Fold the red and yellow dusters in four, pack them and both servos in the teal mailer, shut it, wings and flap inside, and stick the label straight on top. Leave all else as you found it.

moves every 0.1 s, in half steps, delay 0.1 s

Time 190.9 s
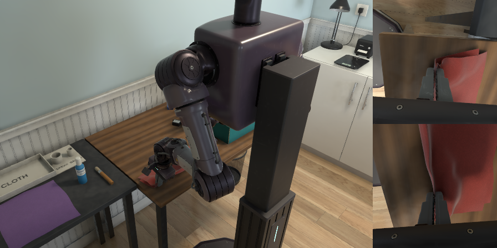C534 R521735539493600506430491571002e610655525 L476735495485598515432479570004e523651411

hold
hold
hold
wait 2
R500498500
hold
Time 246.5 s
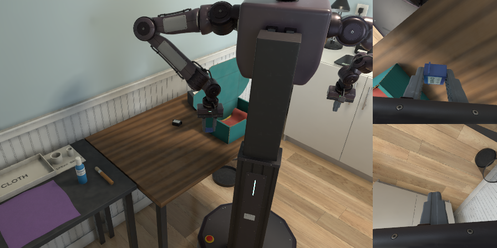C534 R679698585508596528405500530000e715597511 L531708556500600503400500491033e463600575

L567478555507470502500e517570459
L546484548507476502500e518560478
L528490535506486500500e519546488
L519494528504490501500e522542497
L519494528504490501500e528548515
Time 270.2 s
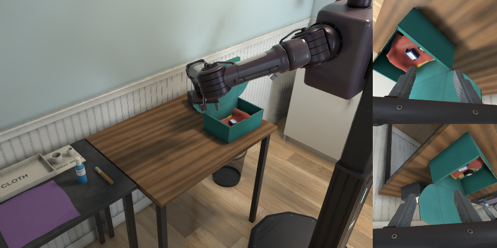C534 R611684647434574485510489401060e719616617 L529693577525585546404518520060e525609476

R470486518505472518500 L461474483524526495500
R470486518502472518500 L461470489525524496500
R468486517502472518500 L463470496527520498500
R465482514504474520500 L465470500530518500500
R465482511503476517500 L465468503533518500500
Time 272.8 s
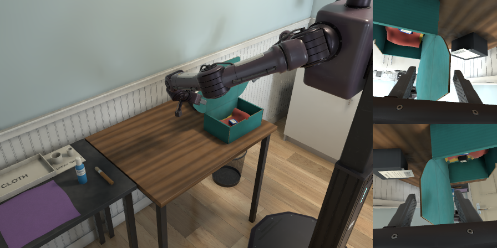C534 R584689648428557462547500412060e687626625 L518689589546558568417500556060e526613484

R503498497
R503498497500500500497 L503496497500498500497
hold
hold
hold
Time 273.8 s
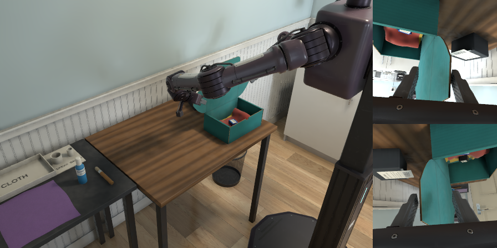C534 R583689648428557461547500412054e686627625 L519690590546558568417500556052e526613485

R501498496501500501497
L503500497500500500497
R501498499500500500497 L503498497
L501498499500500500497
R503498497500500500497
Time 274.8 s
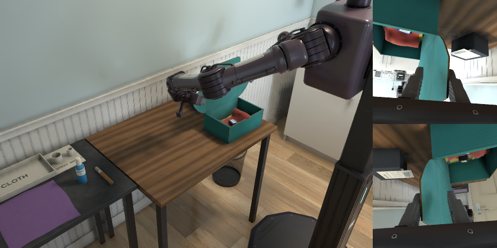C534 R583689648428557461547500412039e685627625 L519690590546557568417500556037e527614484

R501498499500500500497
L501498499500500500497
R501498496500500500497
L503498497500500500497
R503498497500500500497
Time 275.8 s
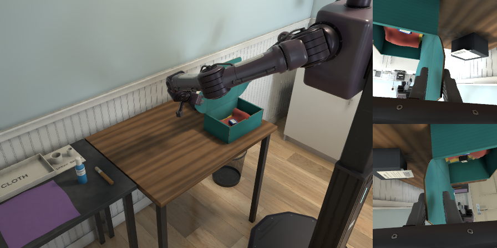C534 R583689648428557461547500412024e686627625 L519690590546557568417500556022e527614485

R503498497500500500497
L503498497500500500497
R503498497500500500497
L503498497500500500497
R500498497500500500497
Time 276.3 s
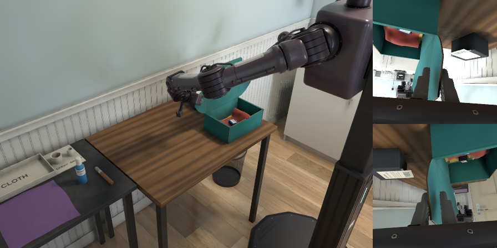C534 R583689648428557461547500412015e686627625 L519690590546557568417500556016e527614485

L501498499500500500497
R503498497500500500497
L503498497501500501497
R503498497500500500497
L501500499500498500497
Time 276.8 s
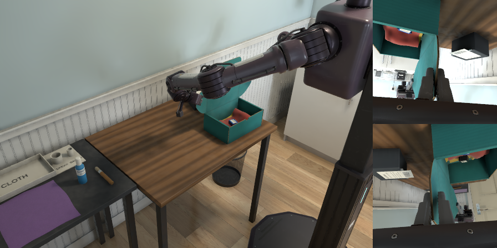C534 R583689648428557461547500412009e686627625 L519690590546557568417500556004e527614485

R501498499500502500497
hold
L500500497500500500507
R503498500501500501507
hold
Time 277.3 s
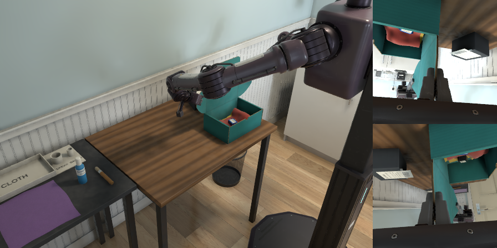C534 R583689647428557461547500412002e685627625 L519689590547557568418500557002e527614485

R503498500500502500500
hold
hold
hold
hold
R504500493500516500500 L507500495500484500500
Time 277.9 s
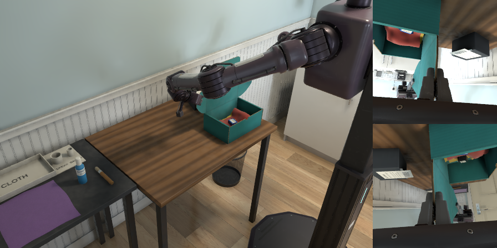C534 R583689647428557461547500412002e685627625 L519689590547557568418500557003e527614485

R506500484500530500500 L514502491500468500500e509512437
R509500478501536501500 L521502486500462500500
R508500477501536501500 L521502489500464500500
R505500480500536500500 L518502492501464501500
R502502480501536501500 L520502494501464501500
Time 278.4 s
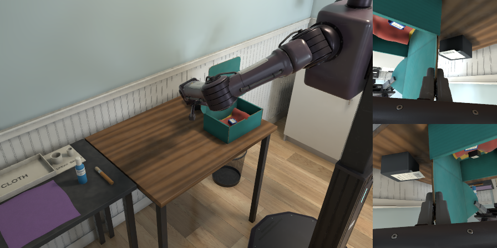C534 R584689643419557484521501402002e701632617 L523690588525557578405499531003e529616470

R503502479502534504500 L521502495501466501500
R502502477502534504500 L521502495504466501500
R500502476502534504500 L521504495504466501500
R500502476503532506500 L522504496506466503500
R500504476503532506500 L522504496506466503500
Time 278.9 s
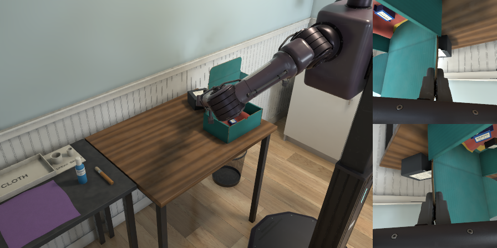C534 R585690638417554513486504401002e713637605 L528690587496554584400496497003e534618460

R498504476502532507500 L524504498507466501500
R498504476503532508500 L523504499509468502500
R498504476503532508500 L524504500509468502500
R495504476502532510500 L524506500510468501500
R495506476503532511500 L524506500511468502500e531550526
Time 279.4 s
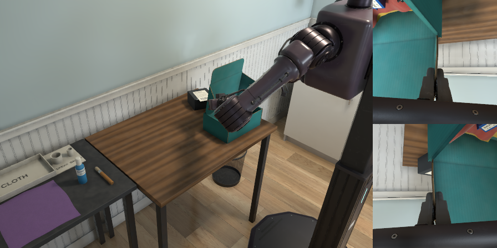C534 R585691633422547542455505411002e714645590 L534691586467547582407495465003e540628460

R496506478503532511500 L523506502511468502500
R496506478503530511500 L523506502513468501500
R495508479503530514500 L523508502514470502500
R496510478506528517500 L524510500517472505500
R499514477511524518500e457520455 L523514499520476508500
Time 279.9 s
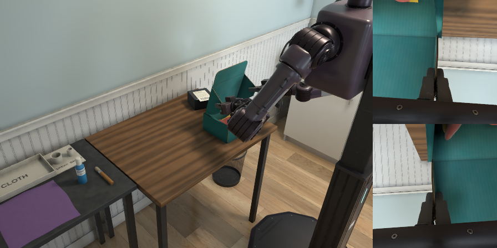C534 R584693627434536566430501429002e705655573 L539694587441536572422499438003e551643468

R503518479514518521500 L521518495523480510500
R506522481518510522500 L519522491523488516500
R511524483522504523500 L518526487525496520500
R512528487525502523500 L515528487525500523500
R509526487522500520532 L514526488523500522500e561524529
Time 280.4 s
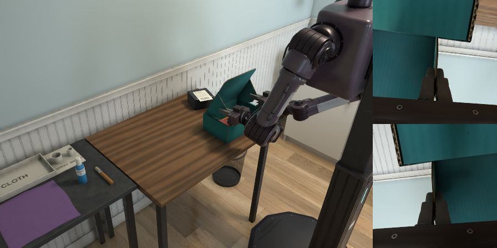C534 R586700622438510578422496438002e696659563 L543700584429510570430504429003e567654478

R507516490513500512500 L510516493515500514500e546516518
R504504493
R504498496
R504500496
R504500496
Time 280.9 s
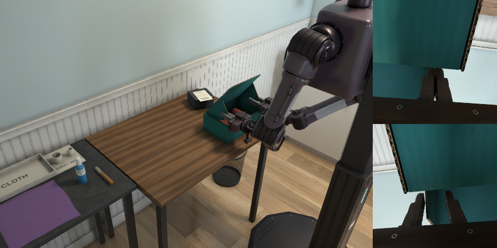C534 R587702621437498578422495437034e691659560 L545703583429498570430504429003e575657482

R507500493
R520500478
R534498460
R541498450
R538498453
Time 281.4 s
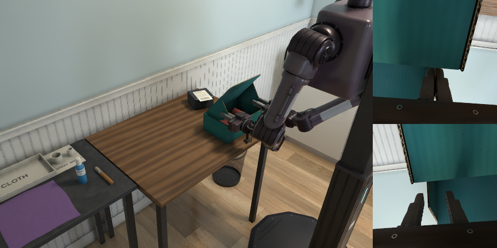C534 R592703614437499578422496437034e695659557 L545703583429498570430504429003e575657482

R523500472
hold
hold
hold
R501500499
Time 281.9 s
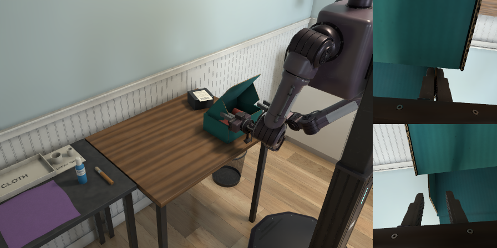C534 R596703609437499578422496437034e699657554 L545703583429499570430504429003e575657482

hold
R514488502504498493540
R534468507509494478540
R543458510510490468540
R536462509509488467540e572468555
R522468509507488469540e554472553
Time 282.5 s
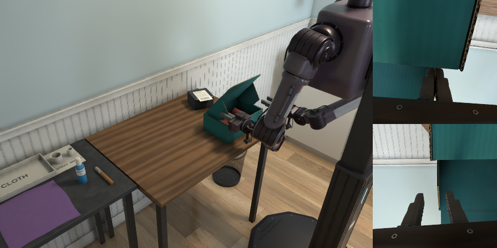C534 R602697611434504575425510434034e710654560 L545703583429498570430504429003e575657482

R512474511507488466540e541474546
R505480510507488466540e531476543 L501500499
R502482510507488469528
R498484511507488469500
R493486513506486467500
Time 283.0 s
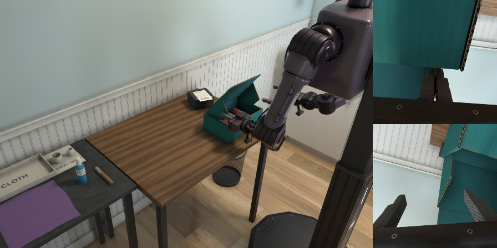C534 R605691614430521568441536428100e721646573 L545703583429498570430504429003e575657482

R492488514506486467500
R492490514509486467500
R489488515510484468500
R488488516507484469500
R489486517507486469500
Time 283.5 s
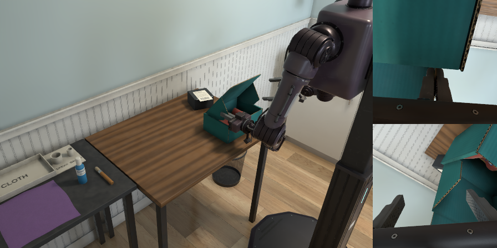C534 R602688618431539561466557425099e723642583 L545703583429498570430504429003e575657482

R489482517510486468500
R488480519510484468500
R485476522510484468500
R485470522512486470500
R485464522512486470500
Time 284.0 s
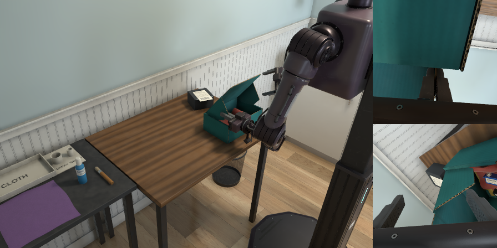C534 R599683624436554555497569428099e721640593 L545703583429498570430504429003e575657482

R481456521512484470500
R480448519512484470500
R478436518513484471500
R477420516516484474500
R472418507516484477500
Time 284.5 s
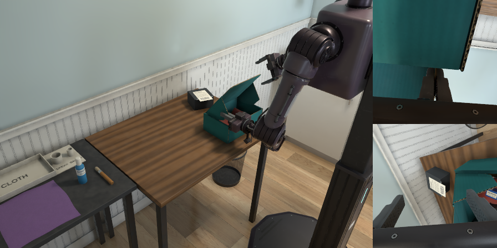C534 R593670630446565554528574439099e713641600 L545703583429498570430504429003e575657482

R466428490513486482500
R455450472508492488500
R444478454502496491500
R438498443498500496500
R435504437
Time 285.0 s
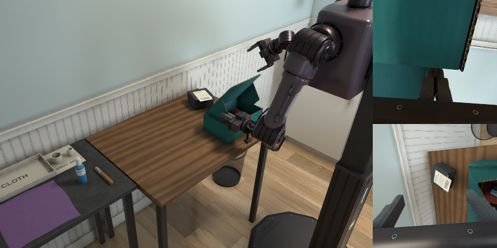C534 R582654626451567555545574450099e694647603 L545703583429498570430504429003e575657482

R444506440497500497500
R457512444494498495500
R477522451490498493500
R501534463488500492500
R517544472485500489500
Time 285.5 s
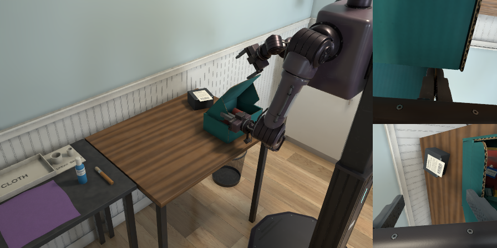C534 R569657611453572552548570447099e677646607 L545703583429498570430504429003e575657482

R516550480482500484500
R514558485481500482500
R508560491481500482500
R501560499481500482500
R496558504481500482500
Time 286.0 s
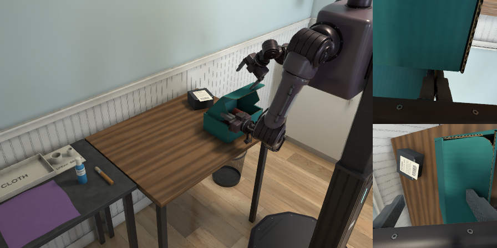C534 R572671607465585539557553437099e676655591 L545703583429498570430504429003e576658482

R493554510481500485500
R491552513481500485500
R489546515482502484460
R488540516481502482460
R492530514484500485460
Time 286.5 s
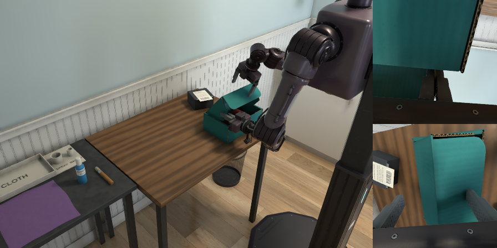C534 R569684609480595522564530429099e664658578 L545703583429498570430504429003e575658482

R497520506488500489500
R503510500490500493464
R504506498491500495500
R504502498496502496500 L508498500503504500507
R503502500499502499500
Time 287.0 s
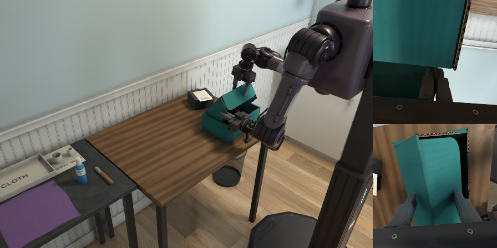C534 R568689610492599509567513427059e655656574 L544703583428499569431503428003e576658482

hold
hold
hold
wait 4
R504504498496500499500e497498506
R505504494491500495500
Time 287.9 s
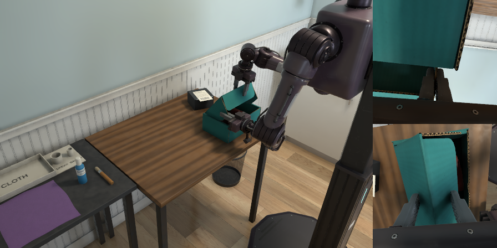C534 R568689610493599508567511426049e655656574 L544703583428499570430503428003e575657482

R507506493491500492500
R508508494493500493500 L506498500
R507508495
hold
R506508497496500499500
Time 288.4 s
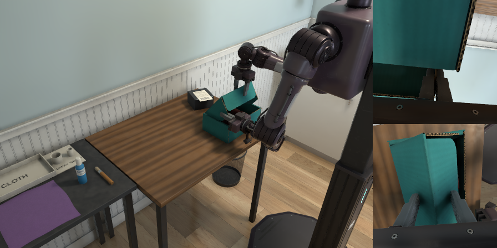C534 R569689609497600504567505426049e653655574 L544703583428498570430503428003e576658482

hold
hold
L506498500501502499532
Le504502493
L507498498
Le507500490
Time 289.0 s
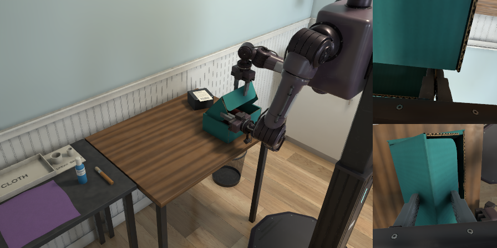C534 R569689609497600503567504426049e652655574 L545703583428498570430504428007e576658481

L503500497
R501506501 L507500493e512502490
L526500475e527504471
R501508501501502501500 L545500454e538502453
R504518501510500510500 L540498439e536496441
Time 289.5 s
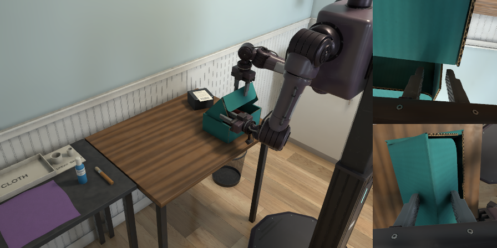C534 R569689609498600502567503426049e652655574 L548703581429498570430504429035e580658477

R507530498521496519500 L523494431e529490434
R510534495522496520500 L499488431497502500500e506480426
R511532494521498519500 L482484434493504502493
R511530494521500519500 L478488453486508503500
R511530494519500520500 L485494475480514504500
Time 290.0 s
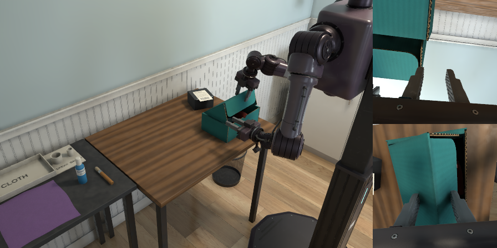C534 R571695607483597518567525430049e666658576 L551700562430500572429502430035e584654458

R511530494518500519500 L491494486478516504500
R512530492519500518500 L495494490475516504500
R511528494519500518500 L498496493473516505500
R511526494516500515540 L497496494473516505500
R512520492504500504500 L497496494473518505500
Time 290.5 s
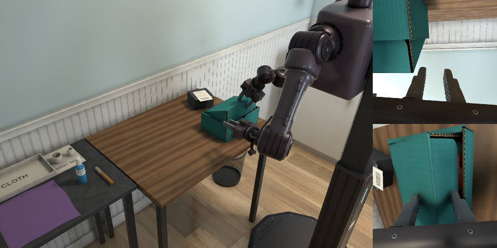C534 R573703605467587535560548437049e681655590 L548699558441515579420485443028e570644447

R515514489493500493500 L498496496472518504500
R516508485485500486500 L498498496472518504500
R516504485482500484500 L500498497472518504500
R515504487481500482500 L500498497472518504500
R515506487481500482500 L499496499470518505500
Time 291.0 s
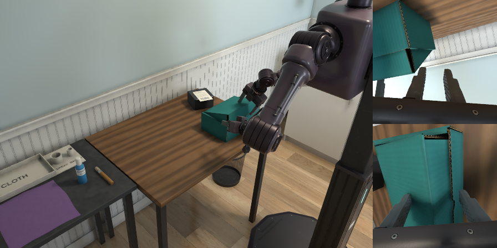C534 R576706602472591530563541434084e682657584 L547699557453535581412469463028e558633442

R515512487482500484500 L499496499470520505500
R515522487484500485500 L501498499472520504500
R511526491487500488500 L501498499472518504500
R508524494490500490500 L501496499470518505500
R508522494493500493500 L501496499470520505500
